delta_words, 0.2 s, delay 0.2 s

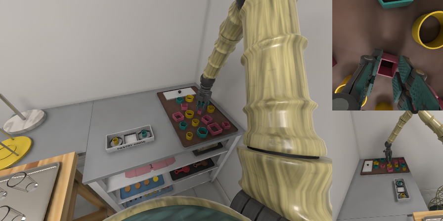R 248 594 701, 0 100 -2, 78 -1 -63, 29. Base. Head -24 41. Camera 1479, 0 66 75, 100 0 0

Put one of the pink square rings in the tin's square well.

R up 10 tipaway 0 close 4 B500500500
